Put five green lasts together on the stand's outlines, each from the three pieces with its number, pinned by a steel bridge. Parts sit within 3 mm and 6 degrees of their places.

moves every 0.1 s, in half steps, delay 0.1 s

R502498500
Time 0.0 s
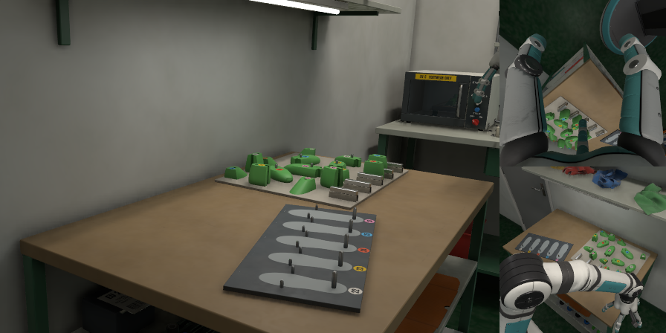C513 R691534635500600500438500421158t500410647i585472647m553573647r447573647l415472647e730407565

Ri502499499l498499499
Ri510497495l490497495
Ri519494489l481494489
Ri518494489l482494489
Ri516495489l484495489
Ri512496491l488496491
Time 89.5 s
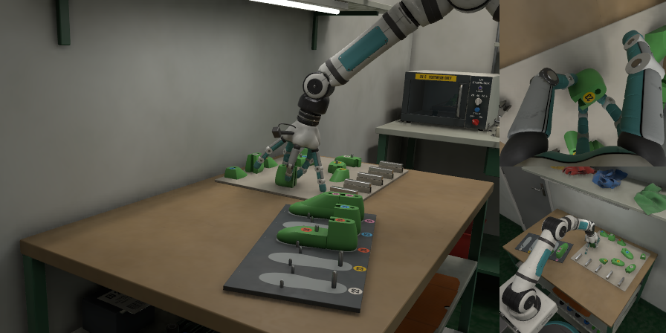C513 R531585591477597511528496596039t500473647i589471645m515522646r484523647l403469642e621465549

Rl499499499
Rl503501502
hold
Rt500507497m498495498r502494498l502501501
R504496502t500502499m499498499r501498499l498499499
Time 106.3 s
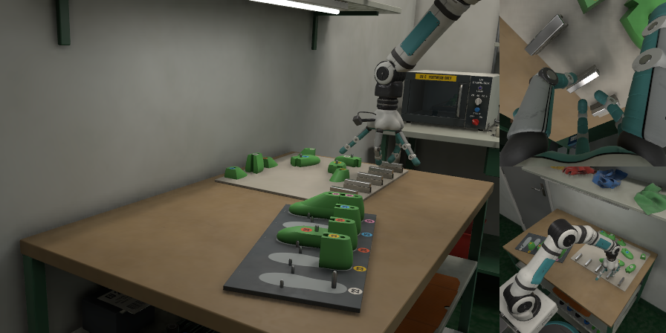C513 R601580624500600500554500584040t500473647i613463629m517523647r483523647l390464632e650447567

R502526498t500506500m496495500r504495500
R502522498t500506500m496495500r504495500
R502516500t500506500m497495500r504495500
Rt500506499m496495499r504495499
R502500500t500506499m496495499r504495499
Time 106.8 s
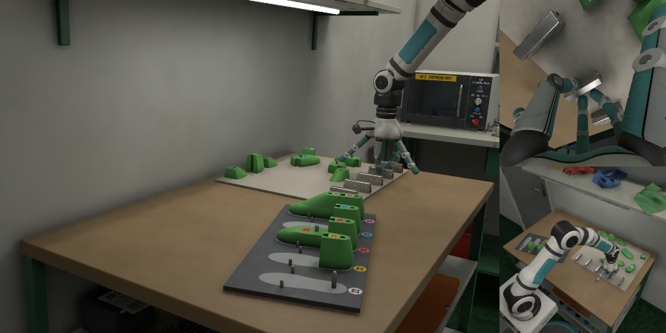C513 R601586624500600500554500584022t500483647i613463629m512516647r489515647l390464632e648451569

Rt500506500m496495500r504495500
Rt500499500m497496500r500499500
Rt500502499m499498499r501498499
Rt500507496i499501501m498496497r503495496l499500499
Rt500512494i495502504m496494495r505492495l502501502
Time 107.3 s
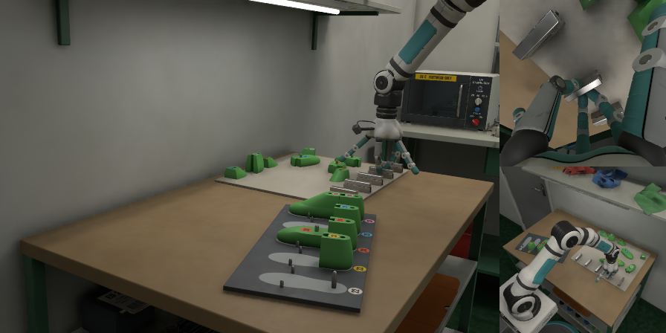C513 R601586624500600500554500584013t500485647i612463630m508512647r492512647l390464632e648451569

Rt500512493i494503506m496492495r505491495l505502504
Ri494502505m496492495l506502505
Ri494502505l506502505
R502496498i494502505r504491495l506502505
R502482498i494502504l504501503
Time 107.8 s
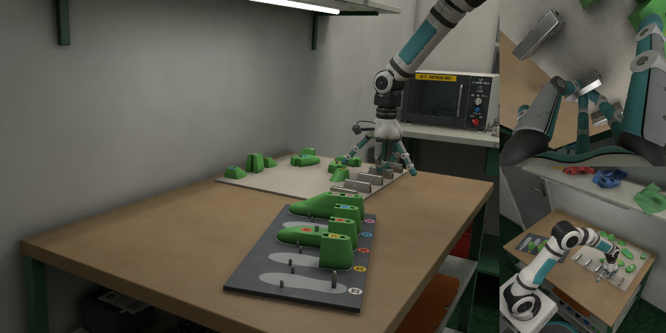C513 R601586624500600500554500584012t500487646i604466636m508512646r493512647l397467638e648451569

R500462498i494502504
R497436488
R489422471500498500500i495502503m497492496
R471434439500496500500
R457458408500492500500
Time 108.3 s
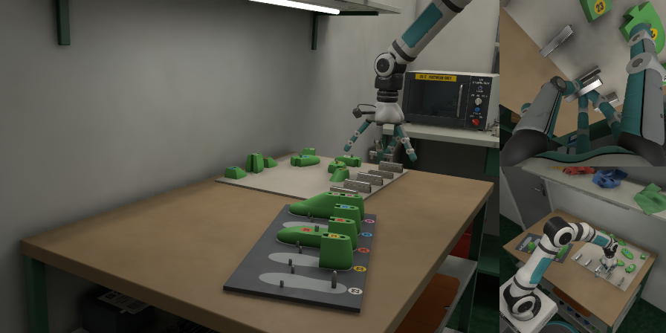C513 R599572619500600501553500584012t500487646i597469642m508512646r493512647l400468640e651444563

R447474391500490500500i497501502r503490495
R447484389498490500500
R449490389498490500500
R449492389500490500500
R447492389500490500500
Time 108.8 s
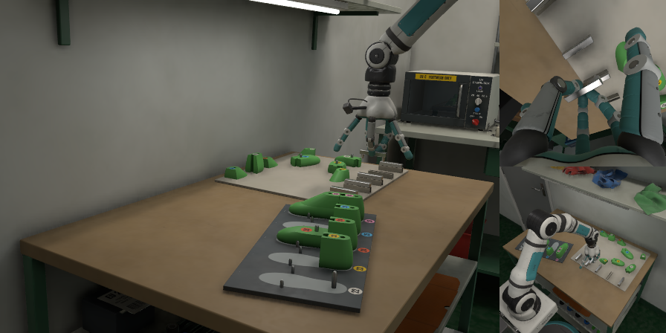C513 R584567589500600501545499589011t500487646i593470644m508512646r492511646l400468640e648436548

R447494389498490500500
R449494389498490500500
R449492391500490500500
R447492391500488500500i501500499m498492496
R449494389498488500500
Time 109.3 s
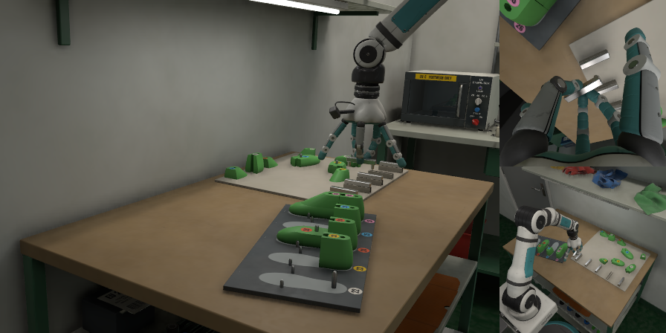C513 R569566558501600502536498593011t500486646i593470644m508512646r492511646l400468640e642435534

R449496391498490500500
R452500397498492500500i498500501r503490495
R457508412498494500500
R468516429498494502500
R481520456
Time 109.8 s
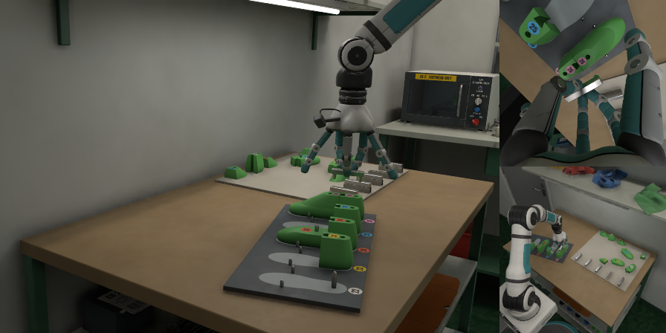C513 R556567530502600501528498596011t500486646i592470644m508512646r492511646l400468640e635439522

R492518481
R497510494
hold
Rm499491496r502490495
hold
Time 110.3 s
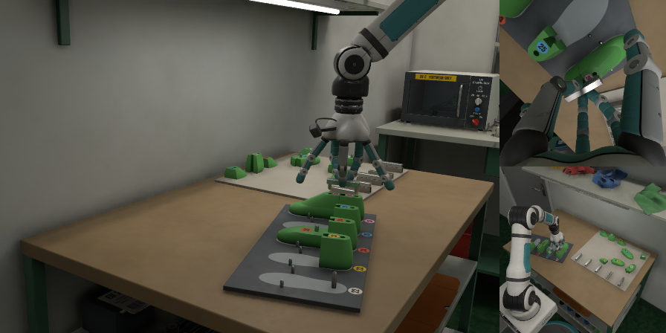C513 R554571525501600501527499596011t500486646i591470645m508512646r492511646l400468640e631442520

hold
hold
R504496502
hold
R504496502
hold
hold
R502498502
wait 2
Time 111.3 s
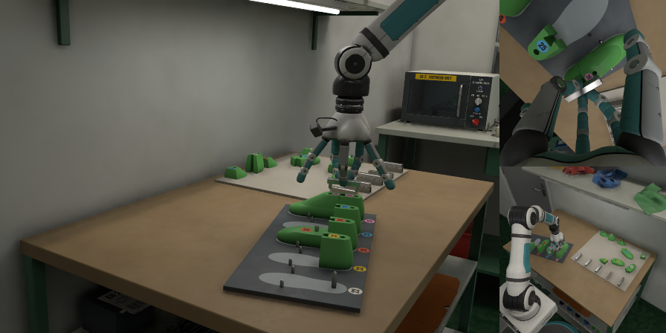C513 R554571525501600501527499596011t500486647i591470645m508511646r492511646l400468640e632442520

hold
R504500500502500500500
R504504500
R502508500
R502508502
R502508502
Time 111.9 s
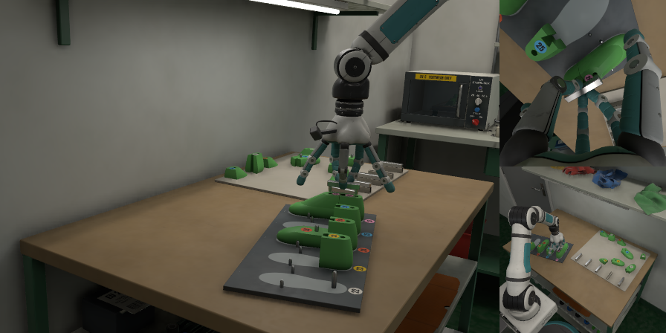C513 R554572525501600502527498596011t500486647i591470645m508511646r492511646l400468640e631443520

R502508500
R502504500
R504500500
R504498502t500512493m500492496r501490495
hold
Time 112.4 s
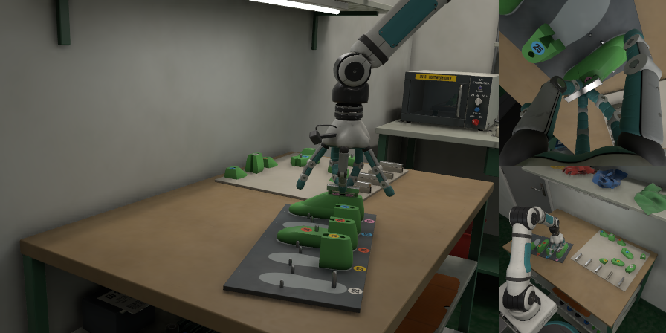C513 R554574525501600502527498596011t500486647i591470645m508511646r492511646l400468640e630444520

hold
hold
R502504500
R502510500
R504508500
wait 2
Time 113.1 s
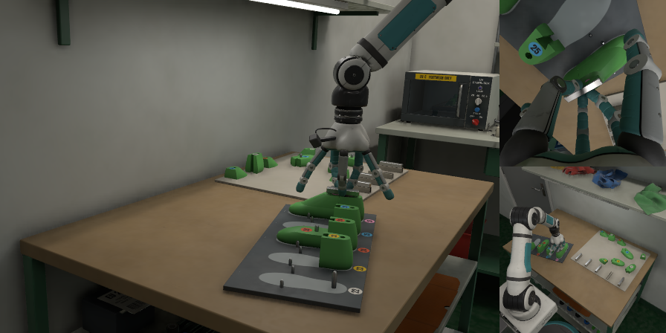C513 R554576525501600502527498596011t500486647i591470645m508511646r492511646l400468640e629444520

R502498502
hold
hold
Rt500509495m500494498r501493497
R502496500t500503498m500498499r500497499
Rt500499500m500501500r499500500
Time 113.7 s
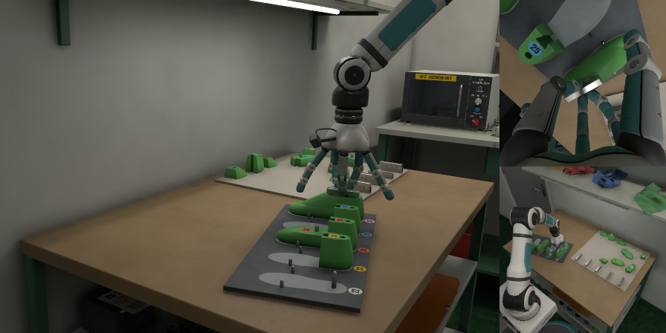C513 R554576525501600502527498596012t500486647i591470645m508511646r492511646l400468640e629444520

Rr499501500
Rm501501500
Rt500500499r499501500
Rt500497499m503502499r498502499
Rt500494500i507498496m504504500r496505500l496499497
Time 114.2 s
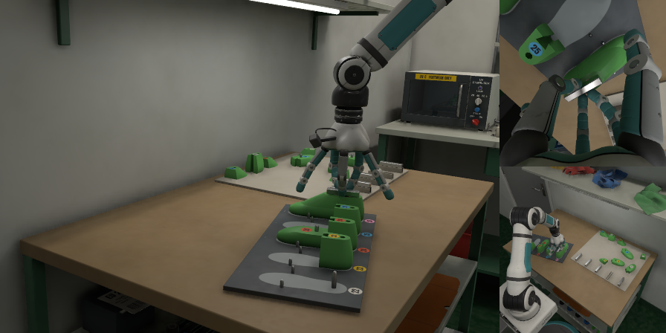C513 R554576525501600502527498596016t500484647i591470645m509513646r491513647l400468640e629444520

Ri513496492m504504500r497504500l492497493
R504496502t500498500i513496492m502502501r499502500
R504484502t500497500i512496492m502504501r498503500l494498495
R503470506t500494500i508497493m504506501r496505500
R508460531500506500500t500491500m506508500r494508500l495499496
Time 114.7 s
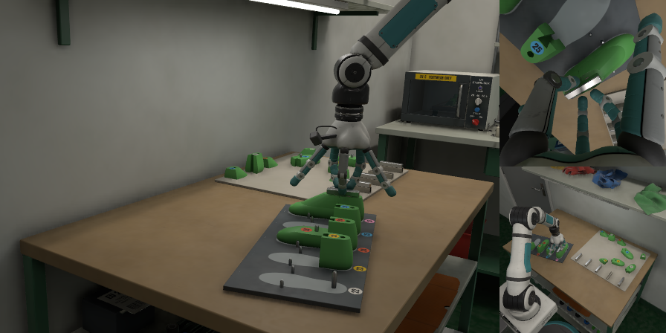C513 R554574526501600502527498596028t500478647i607465635m513518646r487517646l396466637e630444520

R513460563500516500500t500490500i506498494m507509500r493509500l490497491
R516472589500530502500t500489500i506498495m507510500r493510500
R520486604500542502500t500489500m507510500r493510500
R521494610500546500500t500489500m507510500r493510500l496499496
R521498610500548500500t500489500m507510500r493510500l496499496
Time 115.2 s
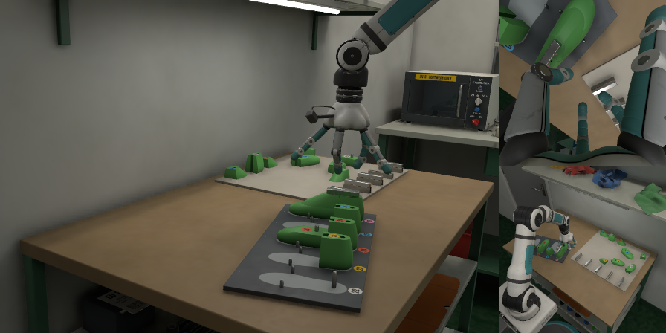C513 R557567547500600501552499586061t500461647i611464631m523531646r478531646l390464631e635440528

R521500608500548500500i501500499m504506500
R521500608502548500500l498499498
R521502608502548502500l498499498
R521502608500548502500l497499497
R521500610500548500500l497499497
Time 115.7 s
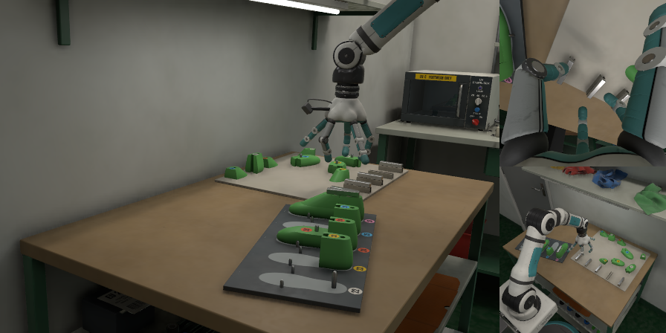C513 R562567577500600501585499553080t500452647i612463629m528539647r472539646l389464631e636443541

R521502610502548500500
R521502608502548502500
R521500608500548502500
R523500608500548500500
R521504608500548500500
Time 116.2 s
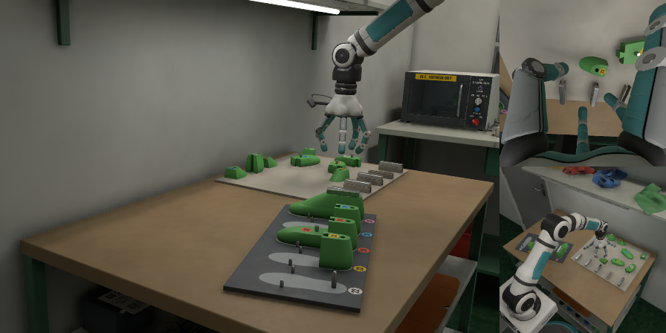C513 R567568608500600500600500509080t500452647i613463629m528539647r472539646l389464631e637450556

R521512606502548500500
R520518600502544500500
R516528583500534502500
R513536563500522502500
R508534537502512500500
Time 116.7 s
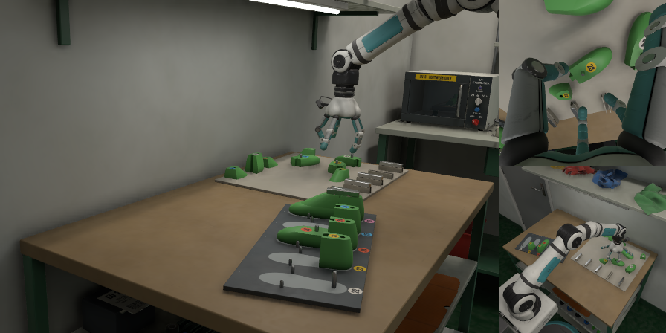C513 R571574635500600499595500470080t500452647i613463629m528539647r472539646l389464631e637464570

R504526514
R502514502
hold
hold
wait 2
R500498498
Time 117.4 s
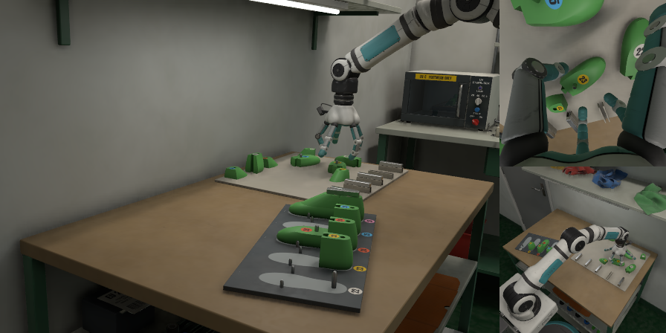C513 R572579638500600500594500467080t500452647i613463629m528539647r472539646l389464631e636470574

R500498496
hold
hold
hold
R502510500t500503500m498498500r502498500l499499498
R502522500t500505500m497496500r503496500
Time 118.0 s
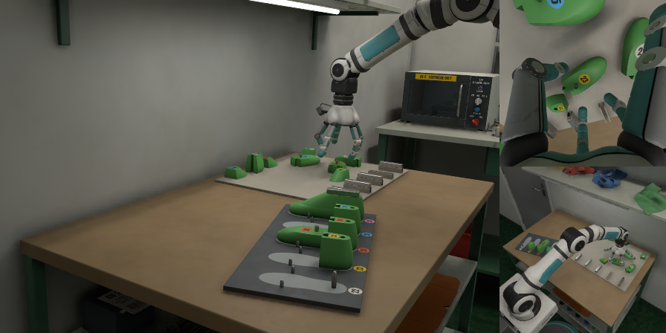C513 R571579638500600500594500467080t500452647i613463629m528539647r472539646l389464631e636470573

R502532500t500505500
R502538500t500505500m497496500r502496500
R502534500t500505500m497496500r502496500
R504526498t500505500m497496500r503496500l496499496
Rt500505500m497496500
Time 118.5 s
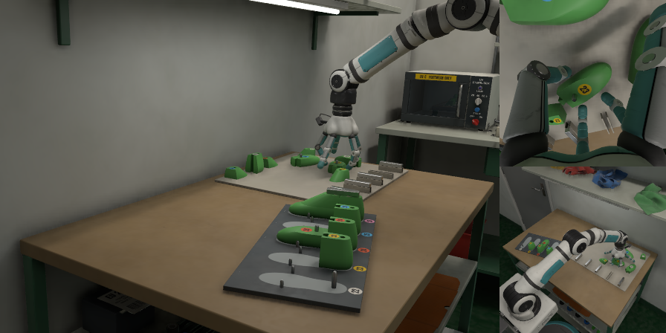C513 R571588638501600500594499467067t500459647i613463629m524534646r475534646l391464633e634475575

R502502498t500505500m497496500r503497500
Rt500505500m497496500r503497500
Rt500505500m497496500r502497500
Rt500501500m497496500r502496500
Rt500499500m497496500r502497500
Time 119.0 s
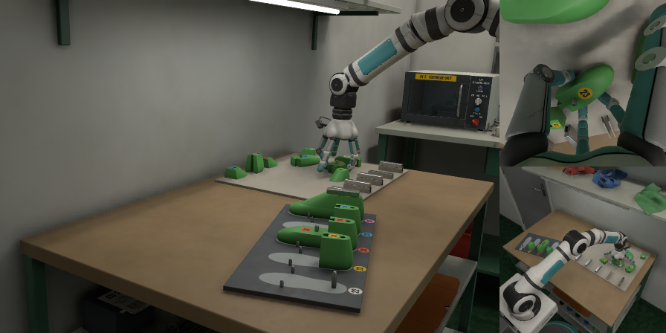C513 R571590638500600500594500467053t500466647i613463629m520528647r479529646l391464633e634476575

Rm501500500r502497501
Rt500504499m499498499r501499500
Rt500510497i497501503m496494497r503496498l498500498
Rt500514495i494502505m493490496r505492496l501501501
Rt500514494i494502505m493489495r506491495l504501503
Ri494502505r506491496l505501504
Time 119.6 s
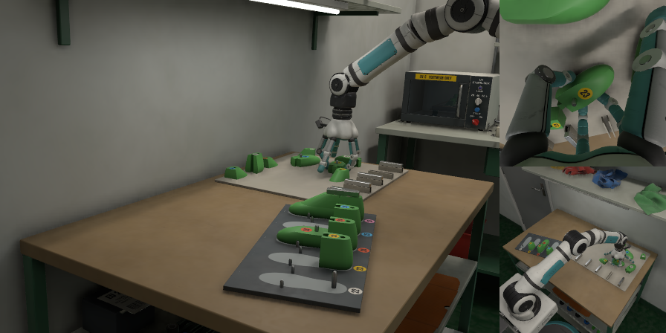C513 R571590638500600500594500467049t500468646i609465633m518526646r481527646l394466635e634476575

Ri494502505l504501503
Ri494502505r505491497
R502496500i494502504m494489496l501501501
R502482500i495502503l501501501
R502464500
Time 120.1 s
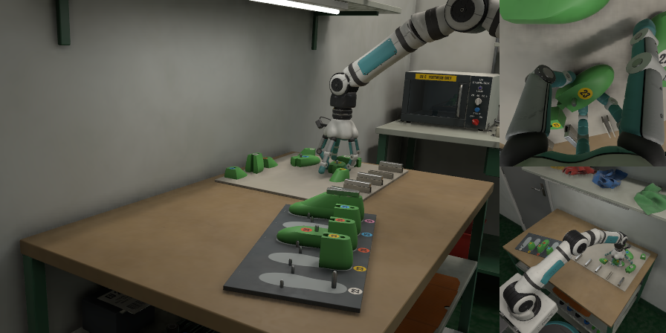C513 R572589638500600500594500467048t500468646i600468640m518526646r482527646l399467639e634476575

R501436494i495502503r504490496
R498416484500498500500i494502503
R488422449500492500500
R478442414500484500500i496501502
R472462395500476500500i496501502
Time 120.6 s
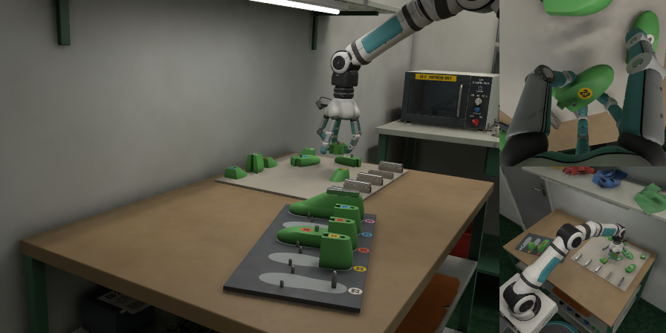C513 R570572630500600500596500471048t500468646i593470643m518526647r481526646l400468640e636464570

R469480389500470500500
R469492387498468498500
R471496387498466498500
R471496389498466500500m495488495
R471494389498468502500
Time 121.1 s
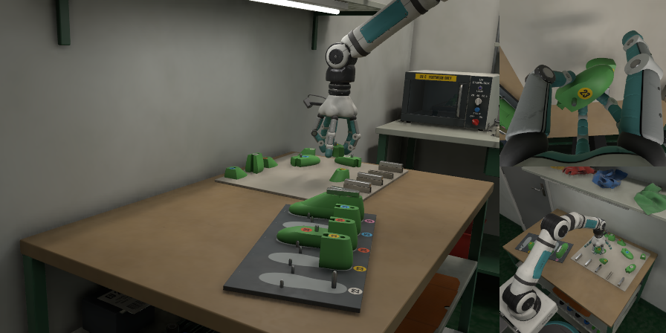C513 R561569599501600500600499500048t500468646i589471645m518526647r481526646l400468640e634452554

R473496386500468500500
R471496387500466500500
R471496389498468500500
R471496391498468500500
R471496389498466500500
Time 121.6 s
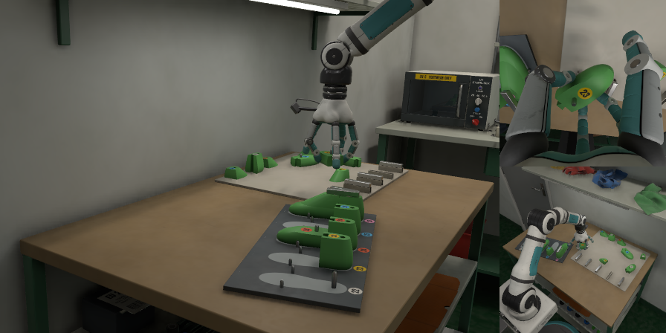C513 R552568567501600501595499531048t500468646i589471645m518526646r481526646l400468640e631447540

R471496389498466500500
R471496389500468500500
R471496389500468500500
R473496388498468500500
R473496388498468500500
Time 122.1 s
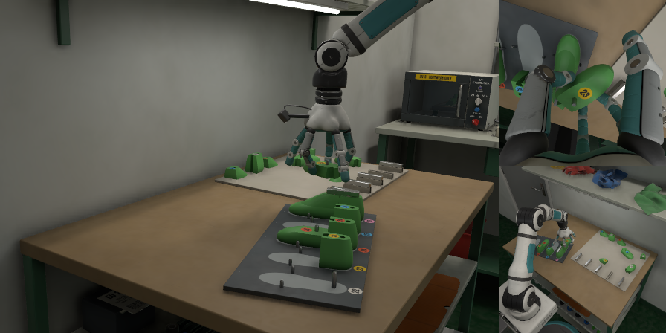C513 R544568536501600501580499560048t500468646i589471645m518526646r481526646l400468640e627447526

R471496389498466502500m496488495
R471496389498466502500
R471496391498468500500
R471498389500468500500
R471496389500468500500
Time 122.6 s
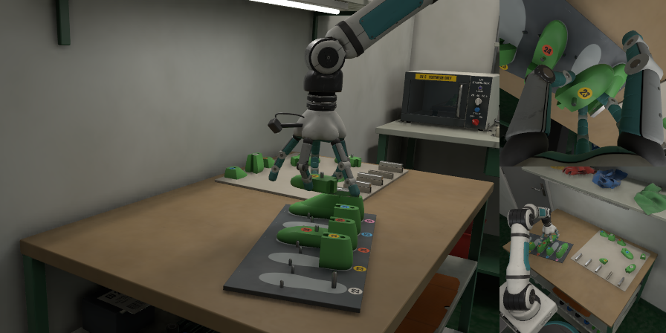C513 R535567504501600501557499582048t500468646i589471645m518526646r481526646l400468640e623451512

R473496388498468500500
R473500390498470502500
R474506396498474502500
R478512412498482500500
R482518430500490500500
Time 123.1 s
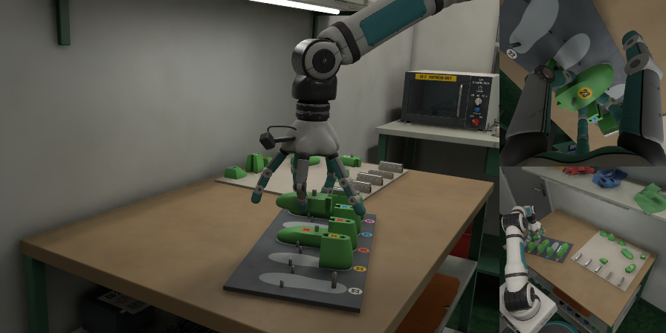C513 R527569474500600501532499595048t500468646i589471645m518525646r481526646l400468640e618462498

R489520457500494502500
R497518478
R501508494498500500500
R502500500498500500500
hold
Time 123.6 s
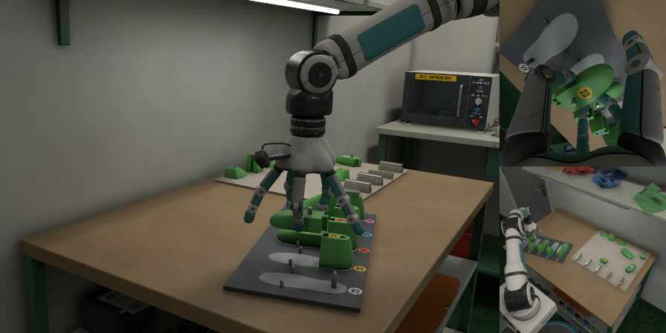C513 R525573465501600500528499596048t500468646i589471645m518525646r481526646l400468640e615471493

Rm496488496r503490497
hold
hold
R504496502
hold
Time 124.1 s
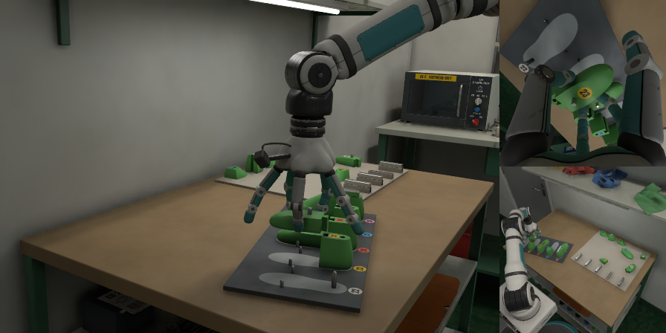C513 R525574465500600500528500596048t500467646i589471645m518525647r481526646l400468640e615470493

R504496502
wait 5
R504500502
R504504504500500502500
R502506504
R502506502
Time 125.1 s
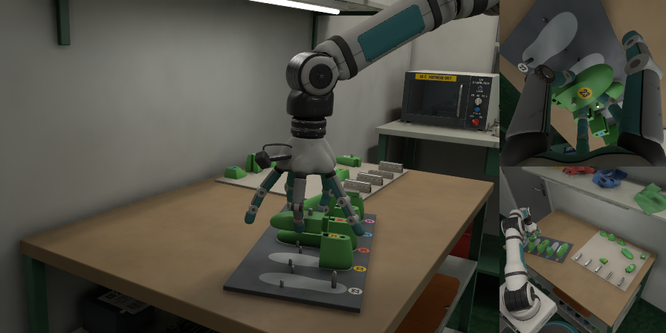C513 R525574466500600500528500596048t500467646i589471645m518525647r481526646l400468640e615470493

R502508500
R504508500
R504504502
hold
hold
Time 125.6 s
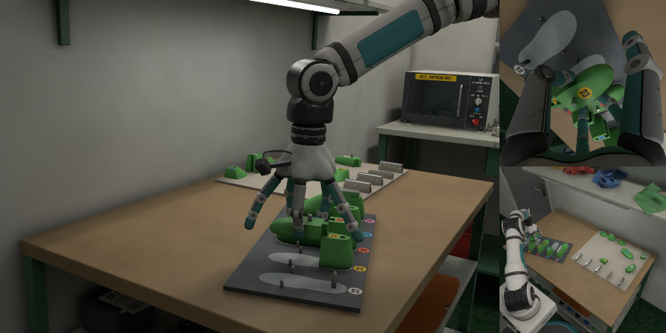C513 R525577466500600500528500596048t500467646i589471645m518525647r481526646l400468640e615471493

hold
R504502500t500514495m497488495r503490496
R504510502
R504518502
R504524500
R504528500500498500500
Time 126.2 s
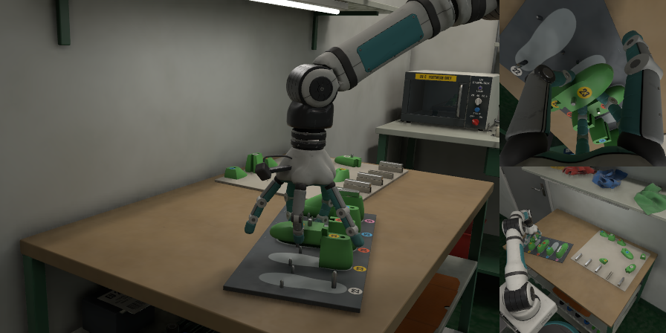C513 R525580466500600500528500596048t500467647i589471645m519525646r481525646l400468640e614472493

R504532500
R502530500
R502526500
R504514502
R504504502
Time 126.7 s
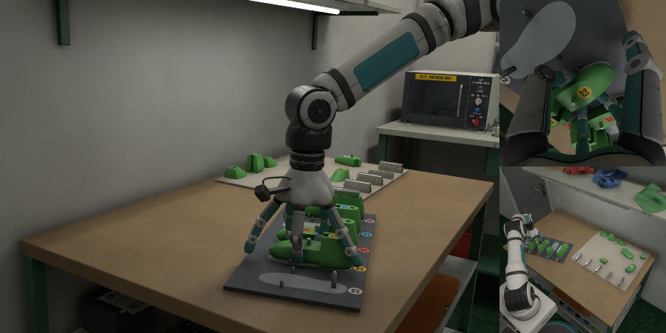C513 R525589466500600500528500596048t500467647i589471645m519524646r481525646l400468640e612478492

hold
hold
R504498502t500511496m498492497r502493498l499499499
R504496502t500504499m499497499r501498499l501500500
Rt500499500m500501500r500501500l500501500
R502496500r499500500l499500499
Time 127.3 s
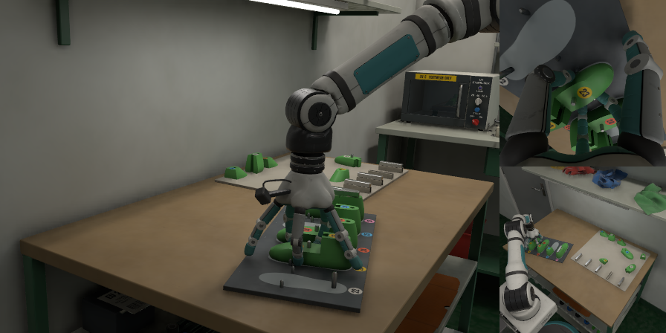C513 R525589466500600500528500596048t500466647i589471645m519525646r481526646l401467641e612478492

Rt500499500m501500500r499500500l498500499
Rm501500500r499500500
Rt500497500m502502500r498502500l498500499
Rt500493499i508497496m505506500r495506500l498500498
Rt500494499i513496492m504506500l491497493
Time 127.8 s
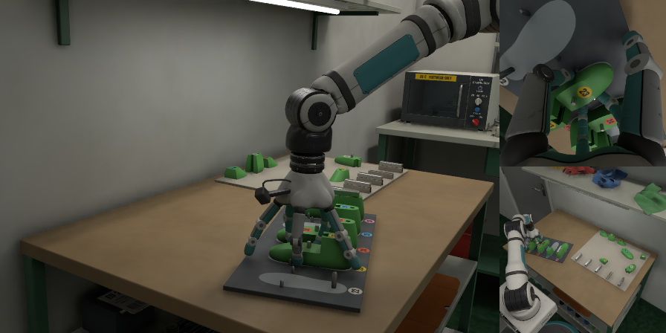C513 R525589466500600500528500596053t500464647i589471645m520527647r480527646l402468641e612478492

Rt500497499i516495490m503505500l490497492
R504496502i513496491l489497491
R504482502t500499500i511496492m502503500r499503500l489497491
R502464502i507498494m501502500
R502434504l494498495
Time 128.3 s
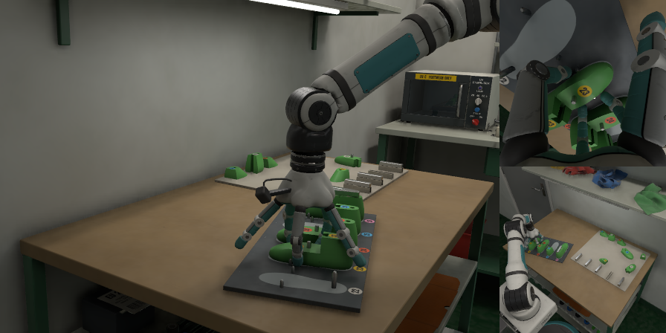C513 R526588466500600500528500596066t500458646i608465633m524533647r476533646l394466635e613477492

R505414509i503499497l496499496
R518424546500494500500l498499498
R531450589500488500500
R535472613502482498500
R536486617502476498500
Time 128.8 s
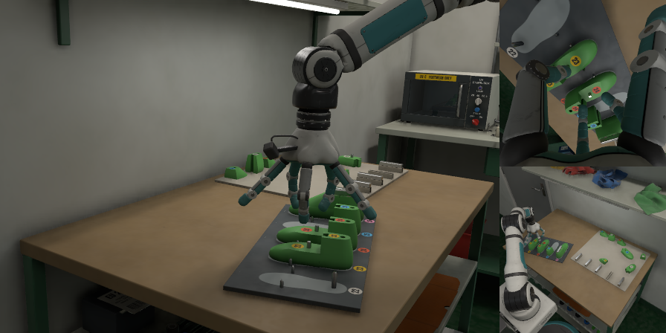C513 R528571476499600500523500597069t500457646i611464631m525534647r475535646l387463629e618462498

R538496614502474498500
R540496614504474498500
R538496616504472498500
R538498616502472496500
R538498616502474496500
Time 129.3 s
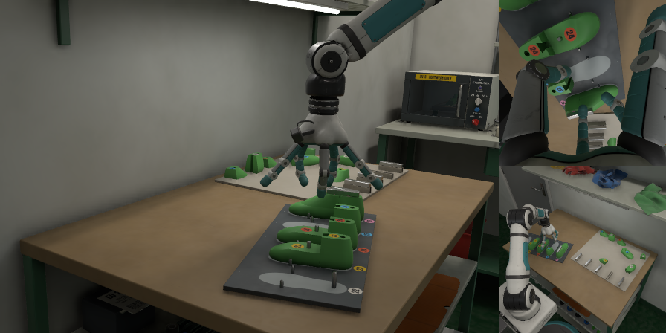C513 R538569509501600502498498600069t500457646i612464630m525534647r475535646l387463629e623451512

R536498617502474498500
R538498614502474498500
R538496614504474498500
R538498616504472496500
R538498616502472496500
